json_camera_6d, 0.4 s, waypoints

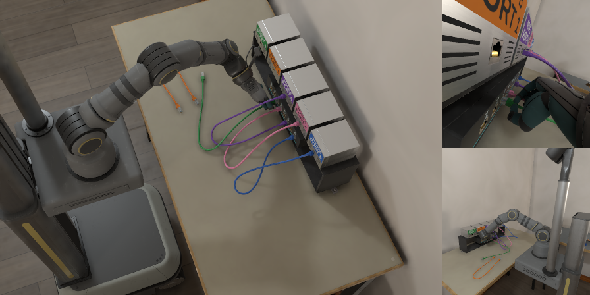R 151 -132 1743, 52 41 75, 30 74 -61, 0, tips 14 33 91, 15 47 94, 5 38 53. Base. Camera 2351, 2 -45 -89
{"arm": {"position": [0.151, -0.132, 1.743], "rotation": [0.803, -0.538, -0.257, 0.300, 0.736, -0.607], "gripper": 0.000, "thumb": [0.014, 0.033, 0.091], "index": [0.015, 0.047, 0.094], "middle": [0.005, 0.038, 0.053]}, "base": [0.000, 0.000, 0.000]}

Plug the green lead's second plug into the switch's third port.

{"arm": {"position": [0.162, -0.135, 1.742], "rotation": [0.799, -0.541, -0.261, 0.296, 0.733, -0.612], "gripper": 0.000, "thumb": [0.021, 0.060, 0.066], "index": [0.024, 0.018, 0.063], "middle": [0.005, 0.038, 0.053]}, "base": [0.000, 0.000, 0.000]}
